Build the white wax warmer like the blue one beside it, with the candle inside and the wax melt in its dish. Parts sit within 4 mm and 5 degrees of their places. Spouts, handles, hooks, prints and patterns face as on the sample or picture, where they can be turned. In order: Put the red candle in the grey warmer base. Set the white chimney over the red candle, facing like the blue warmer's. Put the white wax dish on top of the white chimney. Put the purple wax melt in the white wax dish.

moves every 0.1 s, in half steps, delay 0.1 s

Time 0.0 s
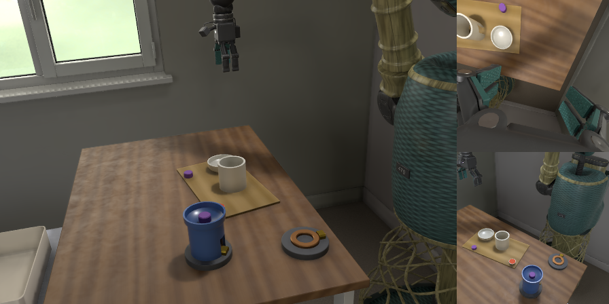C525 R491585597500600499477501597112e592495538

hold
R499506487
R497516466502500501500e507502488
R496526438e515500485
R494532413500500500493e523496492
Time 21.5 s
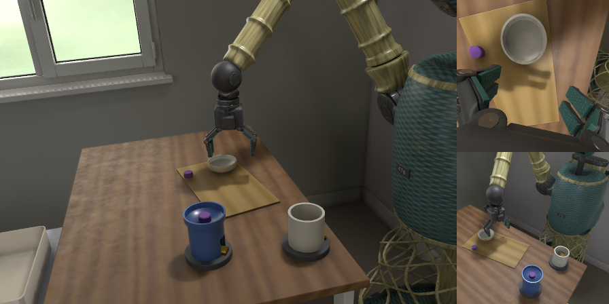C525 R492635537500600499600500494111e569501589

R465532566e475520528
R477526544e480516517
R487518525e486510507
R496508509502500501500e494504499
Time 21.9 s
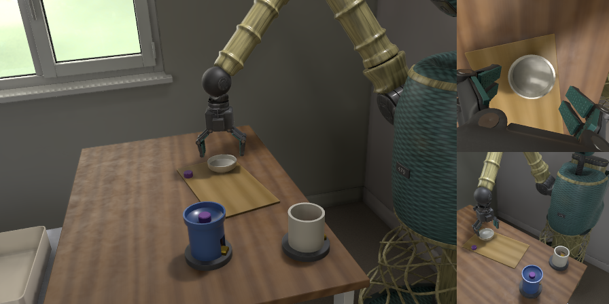C525 R485642552500600499600500494111e564505597

hold
hold
hold
hold
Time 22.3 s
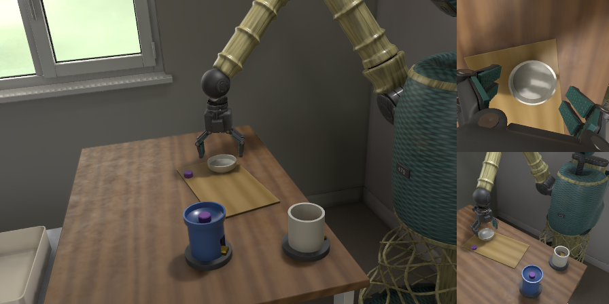C525 R484643553500600500600500494111e563506597

hold
hold
R501498498
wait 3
R498510499
R498522499
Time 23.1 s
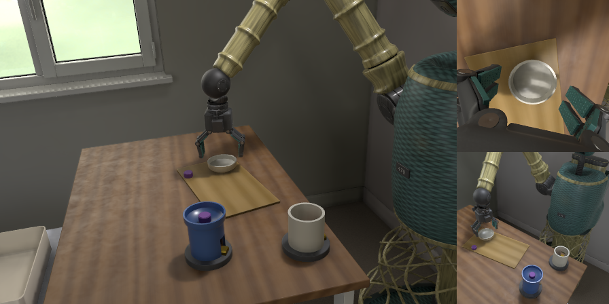C525 R484643553500600500600500493111e563506596

R500532500
R500536500
R501528498
R501518498
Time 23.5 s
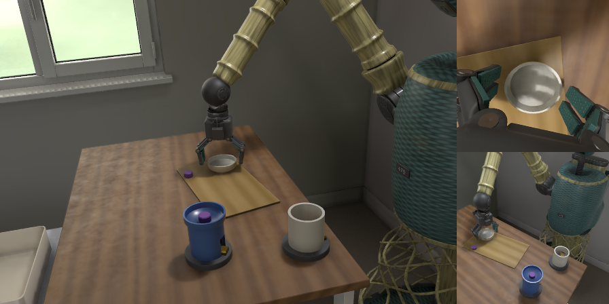C525 R484651553500600500600500493111e559508594

hold
hold
R500498500500500500478
R500500500
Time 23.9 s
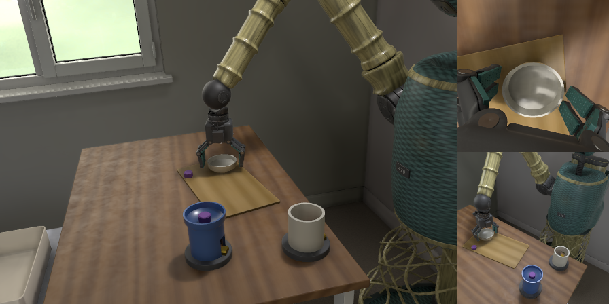C525 R484652553500600500600500493108e558508594

hold
hold
hold
hold
R502486496e508496508
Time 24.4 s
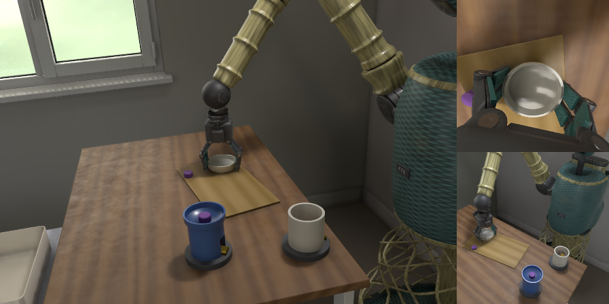C525 R484652553500600500600500493091e558508594

R507470490e519490506
R517456466e529480488
R531450437e534474471
R540452417e535472458
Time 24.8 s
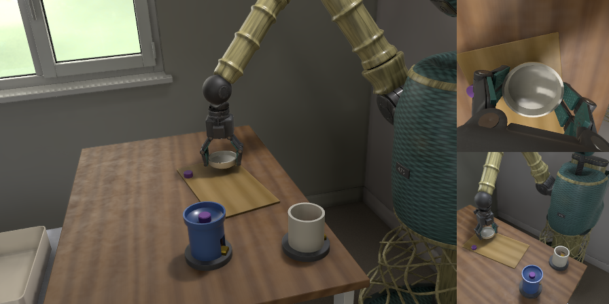C525 R485646550500600499600500493091e562506593

R544458408e532474451
R547464405e531478448
R548466403e529480447
R548468403e528484449
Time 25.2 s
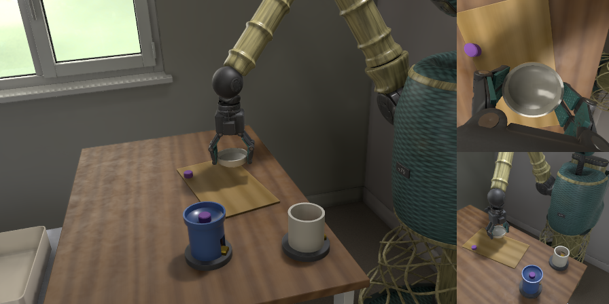C525 R495637531500600500600500493091e569500583

R548470403e526486448
R549474401e525488446
R547476400e525490446
R549476399e525492446
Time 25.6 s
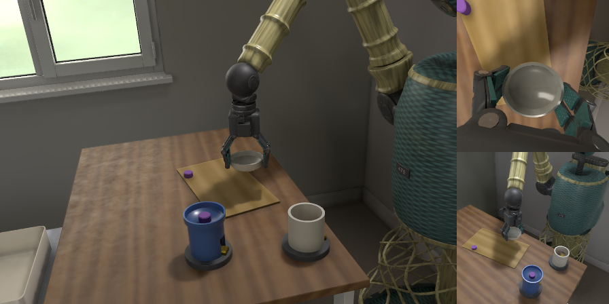C525 R506630507500600500600500493091e577496567

R549478399e525494446
R547480400e524496445
R548482399e522498444
R549484399e522500444
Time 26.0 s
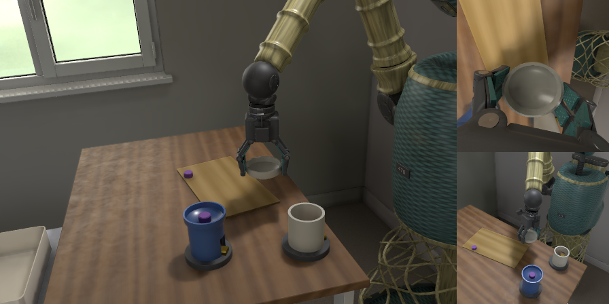C525 R516626488500600500600500494091e581495557

R549486401e521504441
R549490401e520506439
R547494400e518508438
R544502408e514512441
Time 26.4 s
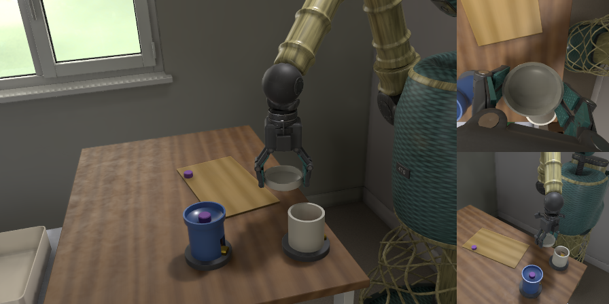C525 R528623464500600501600500494091e588496540

R538508421e511514448
R526510444e506512461
R514510467e501508477
R506506485e498504490
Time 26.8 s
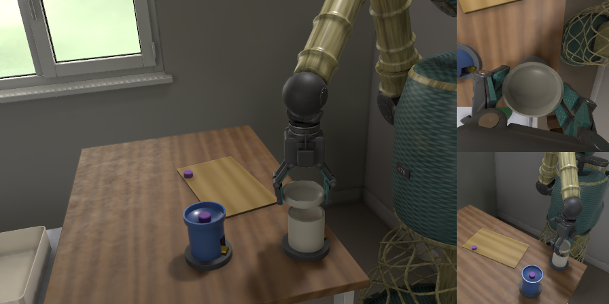C525 R535624449500600501600500494091e590499530

Re498500499
hold
hold
hold
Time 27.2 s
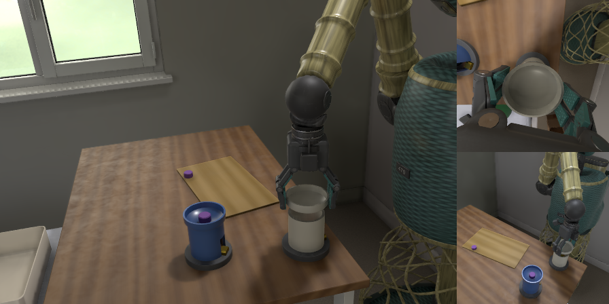C525 R535625448501600500600499494091e590499530

hold
R499500502
hold
hold
R500500500
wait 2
R499508502
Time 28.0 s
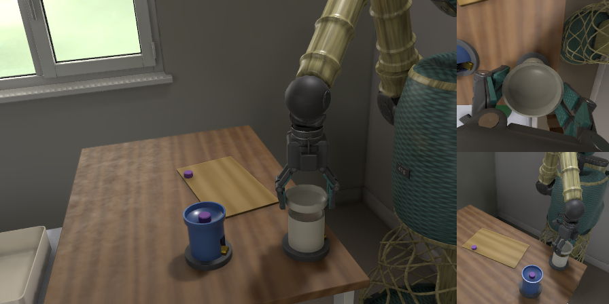C525 R535625448501600500600499494091e589499530

R501518503
R502524501
R500524500e491506492
R500518500e492506494
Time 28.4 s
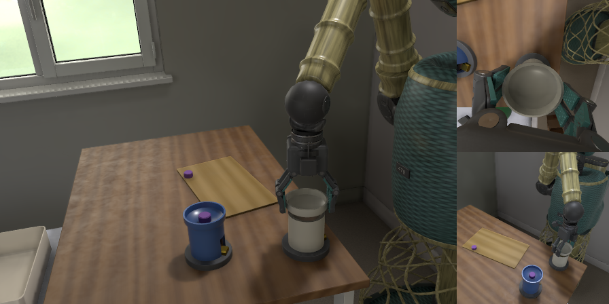C525 R535629448501600500600499494091e589500529

R500512500e497504497
Re501500498
hold
hold
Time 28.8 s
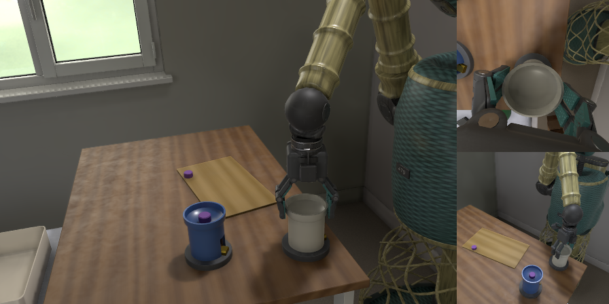C525 R535631448500600500600500494091e587500528

hold
R500500500500500500521
hold
hold
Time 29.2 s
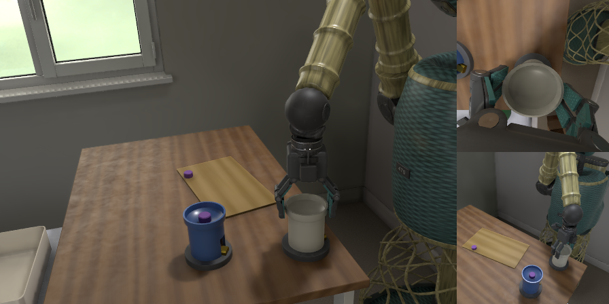C525 R535631448501600500600499494103e587500528

hold
hold
hold
R502486501
R498472504
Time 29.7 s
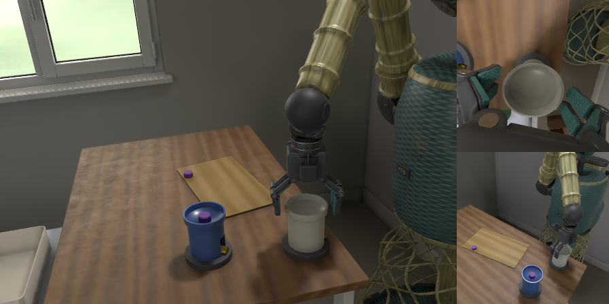C525 R535630448501600500600499494112e588500528

R485458520e504488532
R466456538e496486546
R448466560e483488556
R437482575500500500489e474492556
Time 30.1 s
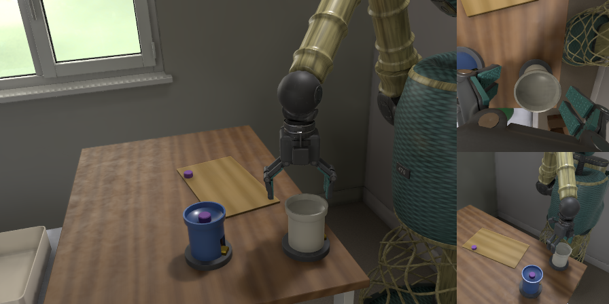C525 R530623454500600500600500494112e588498534

R433494580e468496556
R432500582502500501476e466500553
R432506584e466502549
R432508582502500501487e466504549
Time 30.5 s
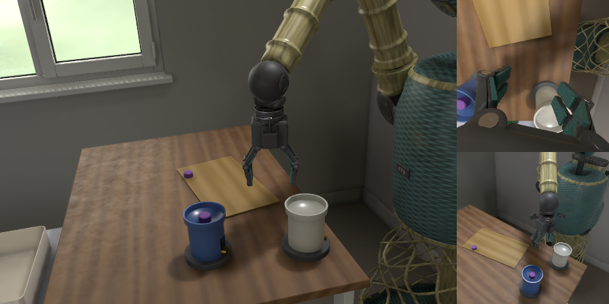C525 R516622472500600500600500494088e581497547

R432510582e465506546
R432514582500500500483e465510546
R431514581e465512546
R433516580502500501489e464514543
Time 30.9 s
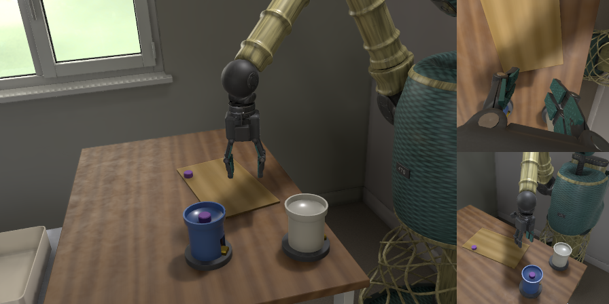C525 R501624490501600499600499494060e573499558

R432518582e462514543
R432520582e461516544
R433522580e462520543
R431522579e464522543
